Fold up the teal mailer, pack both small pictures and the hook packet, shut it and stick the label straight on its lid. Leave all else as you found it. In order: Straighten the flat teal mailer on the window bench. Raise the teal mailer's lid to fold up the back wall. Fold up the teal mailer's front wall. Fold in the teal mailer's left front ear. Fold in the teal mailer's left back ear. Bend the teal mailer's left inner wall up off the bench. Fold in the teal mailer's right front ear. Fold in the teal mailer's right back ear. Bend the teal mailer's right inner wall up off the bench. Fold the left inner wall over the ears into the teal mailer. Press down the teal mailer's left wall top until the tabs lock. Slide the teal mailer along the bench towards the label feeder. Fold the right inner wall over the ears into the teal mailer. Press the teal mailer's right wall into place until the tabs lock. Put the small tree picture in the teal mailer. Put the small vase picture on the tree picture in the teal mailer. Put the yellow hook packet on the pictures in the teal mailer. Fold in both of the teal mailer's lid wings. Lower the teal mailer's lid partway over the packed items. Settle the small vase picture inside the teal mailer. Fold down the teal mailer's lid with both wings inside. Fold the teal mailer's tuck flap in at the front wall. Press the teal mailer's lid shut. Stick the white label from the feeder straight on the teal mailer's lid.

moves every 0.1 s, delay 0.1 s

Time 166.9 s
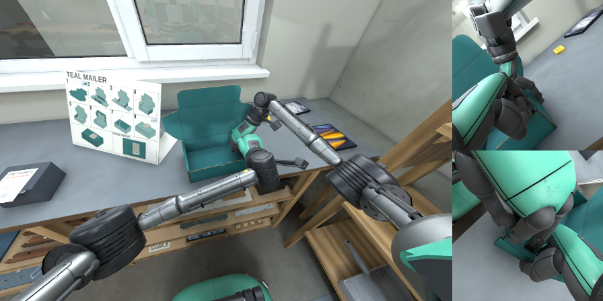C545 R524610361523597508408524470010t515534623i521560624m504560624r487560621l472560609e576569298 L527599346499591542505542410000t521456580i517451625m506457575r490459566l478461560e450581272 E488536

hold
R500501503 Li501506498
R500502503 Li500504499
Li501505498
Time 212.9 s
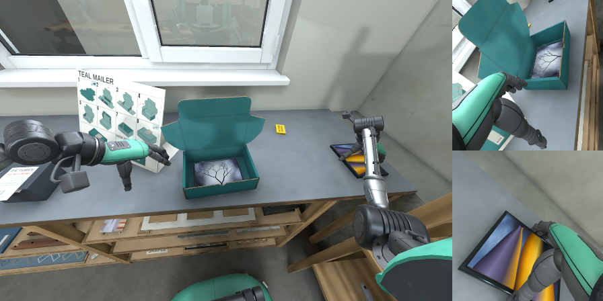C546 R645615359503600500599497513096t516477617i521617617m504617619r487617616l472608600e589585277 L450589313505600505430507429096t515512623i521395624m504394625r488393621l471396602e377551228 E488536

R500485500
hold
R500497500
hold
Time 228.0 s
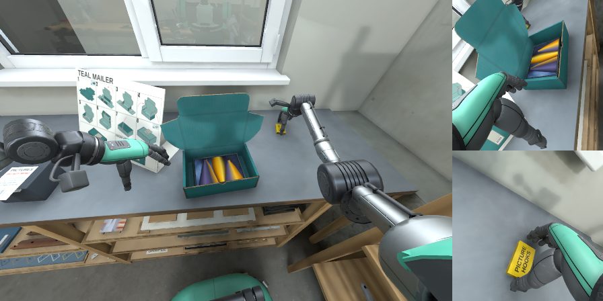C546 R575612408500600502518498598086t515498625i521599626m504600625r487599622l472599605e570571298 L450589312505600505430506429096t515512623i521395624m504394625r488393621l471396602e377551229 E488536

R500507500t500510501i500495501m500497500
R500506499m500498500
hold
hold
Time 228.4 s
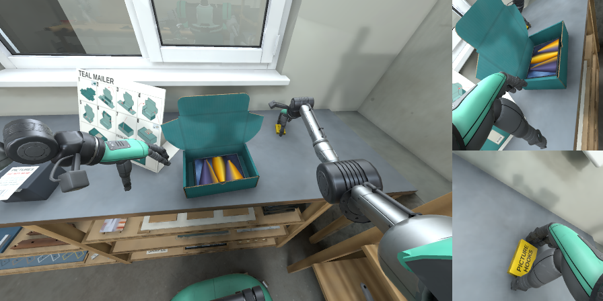C546 R575614408500600502518498598081t515500626i520594627m504597626r487599622l472599605e570571299 L450589313505600505430507429096t515512623i521395624m504394625r488393621l471396602e378552229 E488536

Rt500506500
Rt500504500i500501499
R500502501t500503500i500502499
R500499501t500501500
R500498501t501500500
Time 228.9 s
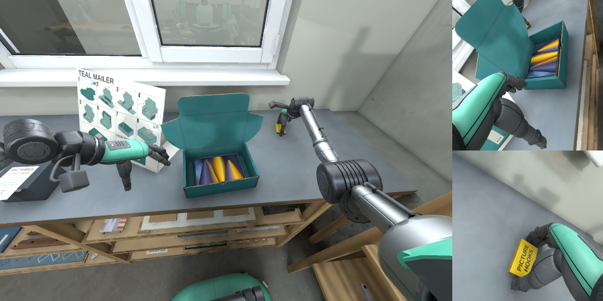C546 R575614408500600502518498598081t515500625i521594626m504597625r487599622l472599605e570571299 L450589313505600505430507429096t515512623i521395624m504394625r488393621l471396602e378552229 E488536

Rt500494499i500503499m500501500
hold
hold
Rt500506500i500495500m500494500r500495500l500498501
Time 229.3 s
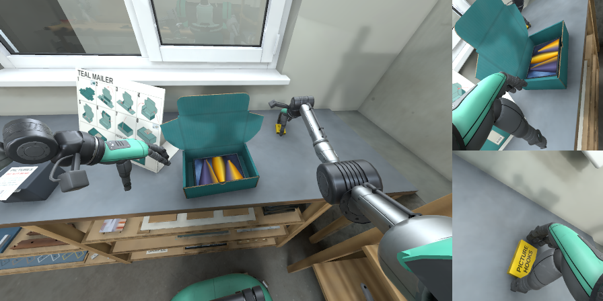C546 R575613408500600502518498598086t515497624i521597625m504598625r487599622l472599605e570571298 L450589312505600505430506429096t515512623i521395624m504394625r488393621l471396602e377551229 E488536

Rt500512500i500489500m500489500r500489500l501493503
Rt500512500i500487500m500488500r500488500l501492503
Rt500501500i500499500m500499500r500493500l500492503
Rt500506500i500498500m500499499r500495500l500493501
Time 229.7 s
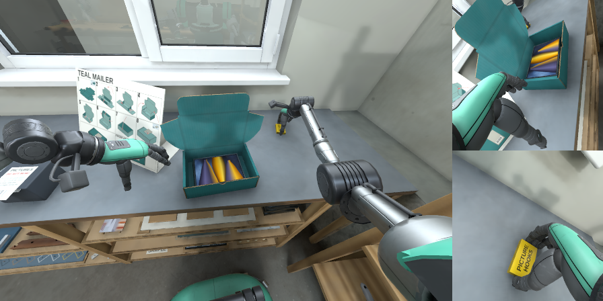C546 R575613408500600502518498598068t515505624i521588625m504588626r487589622l473593608e570571298 L450589312505600505430506429096t515512623i521395624m504394625r488393621l471396602e377551229 E488536

Rt501511500i500496500l500495501
Rt501512500i500493500m500496500r500497500l500497500
Rt500512500i500493500m500495500r500498500l500498500
Ri500492500l500498500
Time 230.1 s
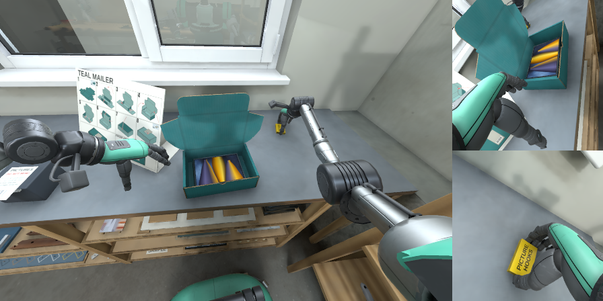C546 R575613408500600502518498598066t515507625i521588625m504588625r487586622l473585609e570571298 L450589312505600505430506429096t515512623i521395624m504394625r488393621l471396602e377551229 E488536

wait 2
R500492500
R500482500
R500467499
R500458495
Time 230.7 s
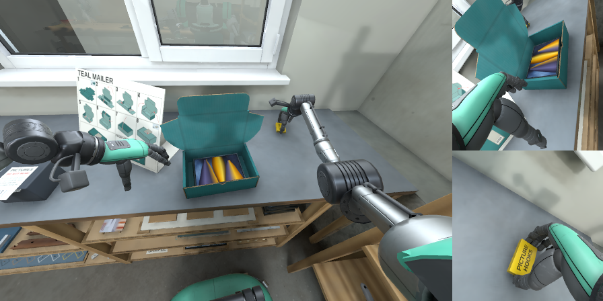C546 R575610408500600503518497598065t515507625i521587625m504588625r487585622l472584609e570571298 L450589312505600504430506429096t515512623i521395624m504394625r488393621l471396602e377551228 E488536

R496460482500499500500
R492471467500497500500
R490485455499495500500
R490492451498495501500
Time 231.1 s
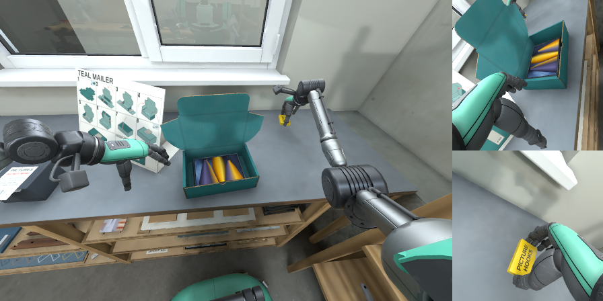C546 R573596401501600503516497599065t515507625i521587625m504588625r487585622l472584609e574574295 L450589312505600504430506429096t515512623i521395624m504394625r488393621l471396602e377551229 E488536

R488498450498495501500
R488498450498495501500
R488499450498494500500
R488498450498494500500
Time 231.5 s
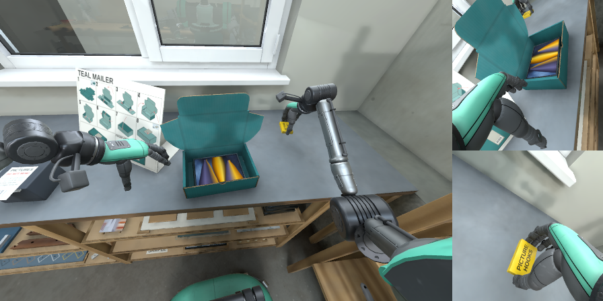C546 R568593381500600502509498600065t515507625i521587625m504588625r487585622l472584609e580586282 L450589312505600504430506429096t515512623i521395624m504394625r488393621l471396602e377551229 E488536

R488499450499495500500
R487498450499495501500
R482499452498494501500
R476499456498493501500
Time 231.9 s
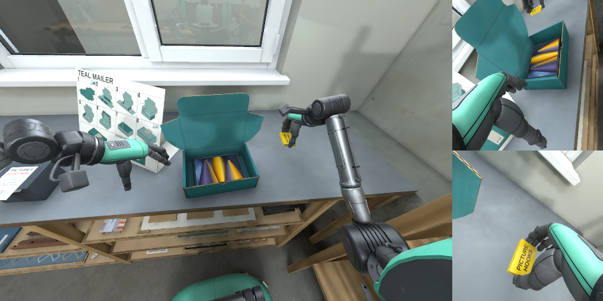C546 R563592361500600502502498600065t515507625i521587625m504588625r487585622l472584609e583593269 L450589312505600504430506429096t515512623i521395624m504394625r488393621l471396602e377551229 E488536

R467500462498492500500
R460500469499492500500
R455499476499491500500
R452499481499490501500
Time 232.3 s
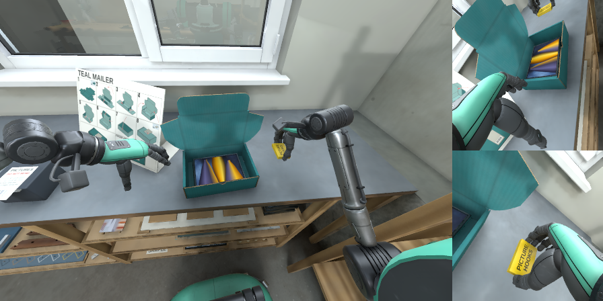C546 R551592345500600501491499600065t515507625i521587625m504588625r487585622l472584609e582597261 L450589312505600504430506429096t515512623i521395624m504394625r488393621l471396602e377551229 E488536

R451499486499490501500
R450499488500490501500
R450499490500490500500
R449500491500491500500
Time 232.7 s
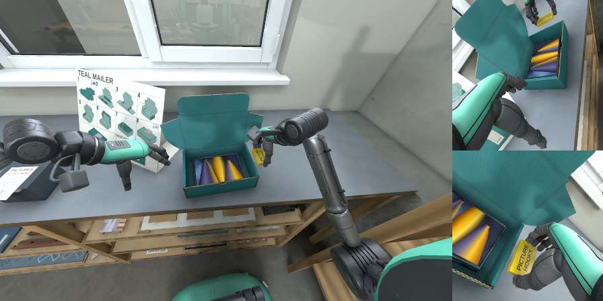C546 R531592339500600500478500597065t515507625i521587625m504588625r487585622l472584609e577599263 L450589312505600505430506429096t515512623i521395624m504394625r488393621l471396602e377551229 E488536

R449502492501493501500
R449503493501494501500
R450504493501495501500
R453504494502496501500t499512499r501498500
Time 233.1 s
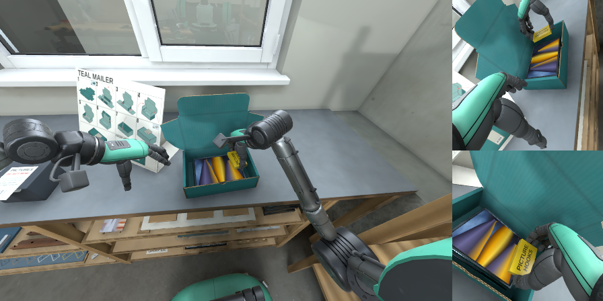C546 R511593335500600501467499594065t515507625i521587625m504588625r487585622l472584609e568599268 L450589312505600505430506429096t515512623i521395624m504394625r488393621l471396602e377551229 E488536

R470503496502497501500
R488501498
hold
hold
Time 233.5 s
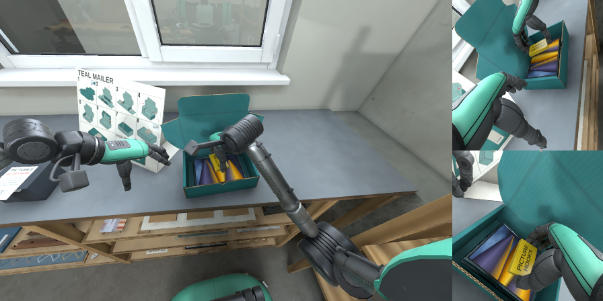C546 R498594334500600503463497593065t514507624i521587625m504588625r488585622l472584609e561599270 L450589312505600505430506429096t515512623i521395624m504394625r488393621l471396602e378551229 E488536

hold
hold
R501509500
R501518499
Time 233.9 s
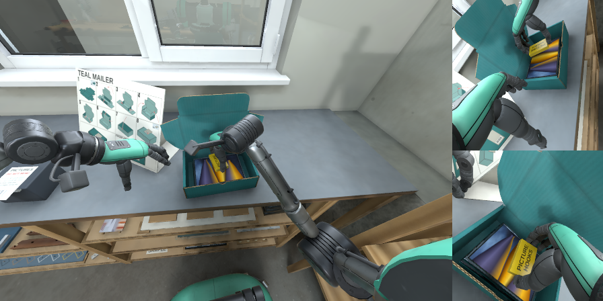C546 R498594334499600503463497593065t514507624i521587625m504588625r488585622l472584609e561599270 L450589312505600505430506429096t515512623i521395624m504394625r488393621l471396602e377551229 E488536

R501523499
R500521499
R500516500
R500510500
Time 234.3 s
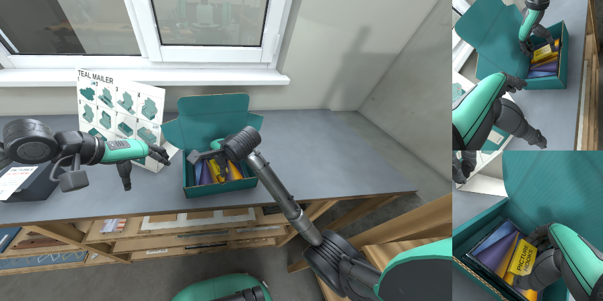C546 R498602334499600503463497593065t514507624i521587625m504588625r488585622l472584609e564601265 L450589312505600505430506429096t515512623i521395624m504394625r488393621l471396602e377551229 E488536

R500508500t501512500
R500507499
hold
Rt500509500i500495500m500497500
